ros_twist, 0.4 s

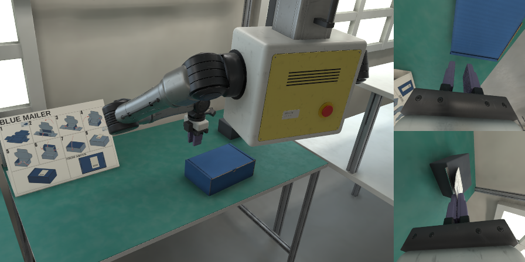R 593 -264 935, 80 20 -57, 55 13 82, 0. L 388 108 987, 0 0 -100, -95 -30 0, 21. Base. Camera -768 589 1733, 80 -34 -49, -35 -93 7

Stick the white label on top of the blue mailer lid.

right_twist: {linear: {x: -0.141, y: -0.001, z: 0.116}, angular: {x: 0.00, y: -0.03, z: 0.02}}
right_gripper: {position: 0.000}
left_twist: {linear: {x: 0.002, y: -0.004, z: 0.000}, angular: {x: 0.00, y: 0.00, z: 0.00}}
left_gripper: {position: 0.021}
cmd_vel: {linear: {x: 0.000, y: 0.000}, angular: {z: 0.000}}
